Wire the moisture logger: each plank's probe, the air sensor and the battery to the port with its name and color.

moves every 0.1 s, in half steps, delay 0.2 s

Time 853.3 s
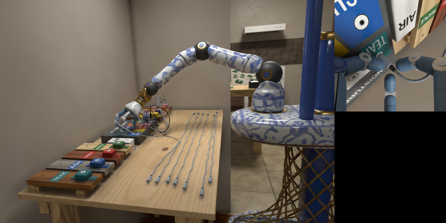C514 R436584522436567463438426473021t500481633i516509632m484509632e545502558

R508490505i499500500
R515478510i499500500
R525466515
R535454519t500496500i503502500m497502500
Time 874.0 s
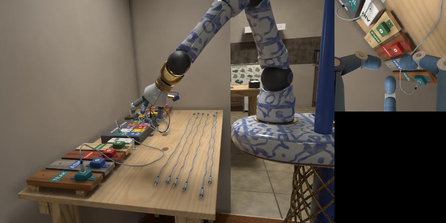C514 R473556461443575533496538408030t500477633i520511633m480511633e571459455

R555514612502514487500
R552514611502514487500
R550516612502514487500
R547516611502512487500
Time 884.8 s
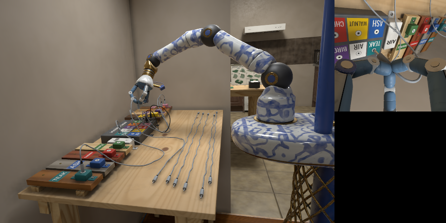C514 R460558528465576445457435437002t500494630i509504633m491504633e551486526

R479556473491504505500
R480560475
R484556481
R491544485
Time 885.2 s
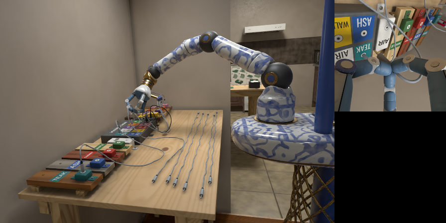C514 R454569520459567439459426446002t500494630i509504633m491504633e548494530

R496526493
R499512498
hold
hold
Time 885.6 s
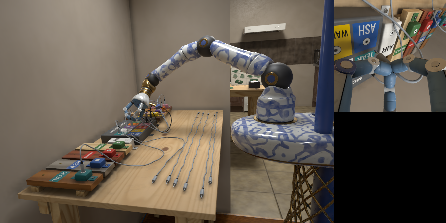C514 R453575518459567439459426446002t500494630i509504633m491504633e546498530

hold
R504508502499500498500
R506514503499502498500
R508516502499502498500
R508514502
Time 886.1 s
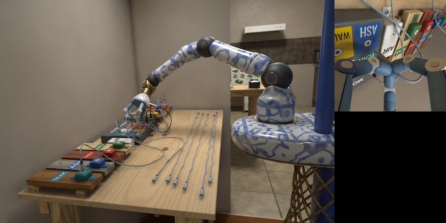C514 R453576518459568439458426447002t500494630i509504633m491504633e546498530

R503514501
R497514499
R494514497
R494514497
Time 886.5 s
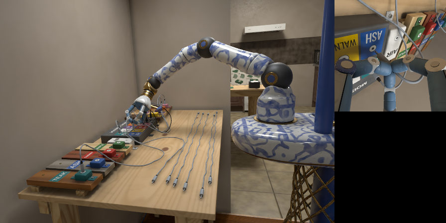C514 R454579519459567438458426447002t500494630i509504633m491504633e546499531

R495512499
R497508499
R500508500
R503510501
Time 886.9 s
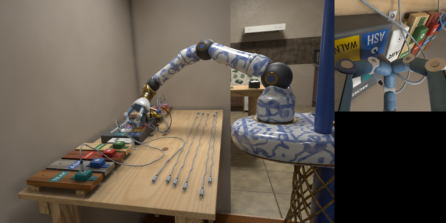C514 R453581518459568438458426447002t500494630i509504633m491504633e545501531

hold
hold
hold
hold
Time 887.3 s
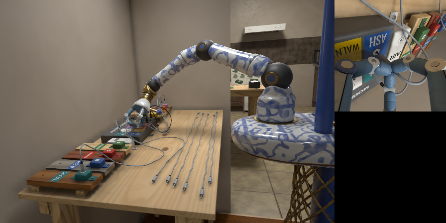C514 R453582518459567438458426447002t500494630i509504633m491504633e545502531

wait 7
R500506500
R500510500t500504497i488495491m512494491
R500516500t500508494i483492486m516491486
R500520500m517491486
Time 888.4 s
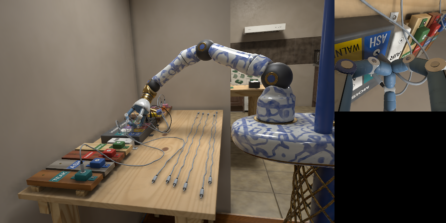C514 R453582518459568439458426447002t500494630i509504633m491504633e545502531

R500520500
R500524500
R500528500
R500528500t500507496
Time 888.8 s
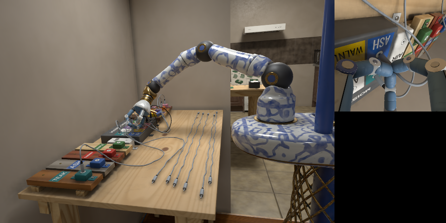C514 R453584518459567439459426447001t500495629i509505633m491505633e545503532

hold
Ri482489485
R500514500
R500506500
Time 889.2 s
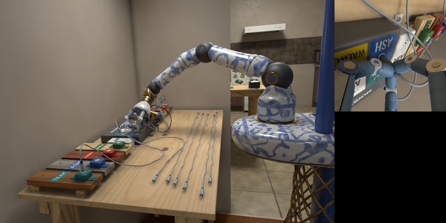C514 R453585518459567438459426447001t500497629i510507633m491507633e544504532

R500502500
R500500500t500506495m518489485
R502498499
R502496499
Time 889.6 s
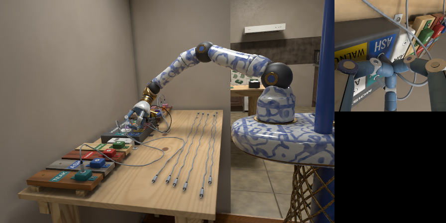C514 R453585518459568439458426447001t500496630i509505634m491506633e545504532

hold
Rt500507496i484492487m516491487
Rt500506496i485493488m514492488
Rt500505497i486493489m514493489
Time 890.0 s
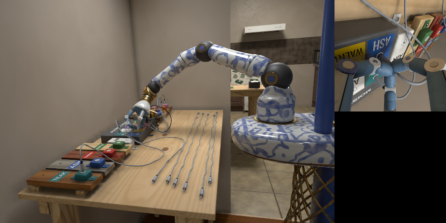C514 R453584518459568439458426447000t500495630i509504634m491504634e545503532

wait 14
Ri486494489
Rt500502498i490496492m509495492
Rt500493500i499501496m500500496
Rt500487502i506505498m493504498
Rt500487503i508507500m492505500
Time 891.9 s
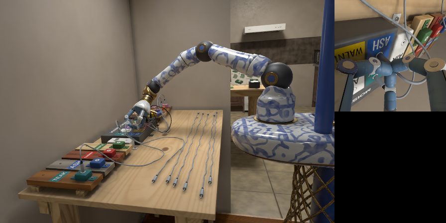C514 R453584518459568439458426447001t500495631i509504634m492505634e545503532

Rt500492502i508506501m492505501
Ri504503501m496503501
Rm499501500
hold
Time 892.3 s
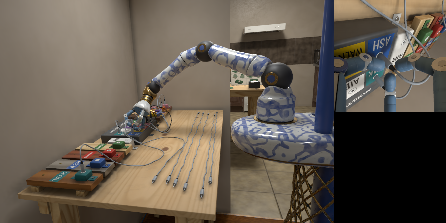C514 R453584518459568439458426447020t500482633i516509633m484509632e545503532

R504494507i499500500
R508482514
R516468523
R520454530t500498500i502501500m498501500
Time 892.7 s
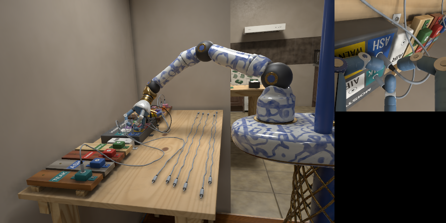C514 R454584519459568439458426447023t500481633i517510633m483510632e545503532

R526436540t500496500i504502500m497502500
R531422544
R538420536499502498500i502501500
R541428518499504494500
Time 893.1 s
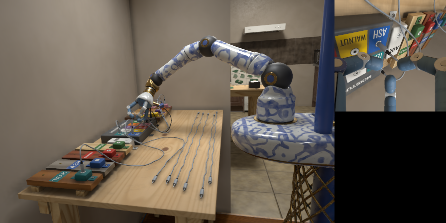C514 R458573525459568439458426447026t500479633i518511633m482510632e550496533

R547450481498506489500
R554476442498510485500e538420454
R557496413497512483500e537418441
R559508395498514480500
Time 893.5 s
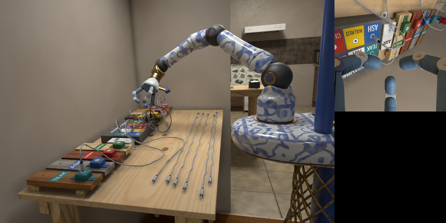C514 R467558528460569440453428449030t500477633i520512633m480512632e558484531

R556514390497514479500
R551516391497514479500
R543518391497514479500
R534522389498514478500
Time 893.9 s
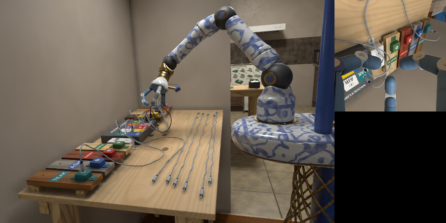C514 R480558507463573443439434456030t500477633i520512633m480512632e565468519

R523528389498514478500
R514534390497516479500
R502540390497516479500
R494544387498514480500
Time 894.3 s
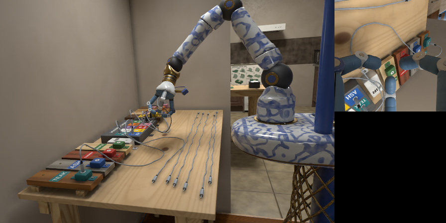C514 R488564480469578446423446467030t500477633i520512633m480512632e566462505

R488546389498514480500
R487546396499514482500
R492548407498514485500
R497548420497512488500
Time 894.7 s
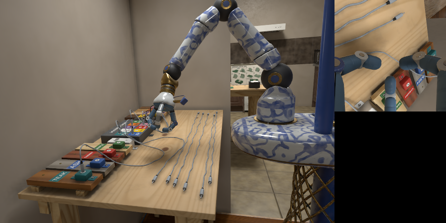C514 R487572458474581447413457476030t500477633i520512633m480512632e558464499

R502548433498510489500
R507550440498508489500
R509552448499506491500
R509550453499506491500
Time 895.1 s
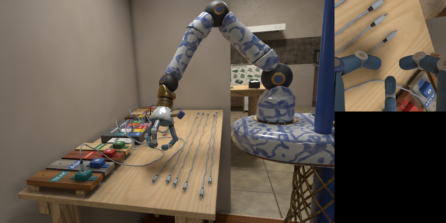C514 R486582440478583448407466484030t500477633i520512633m480512632e549470491

R509540460499506494500
R506530471498504497500
R505518485499502498500
hold
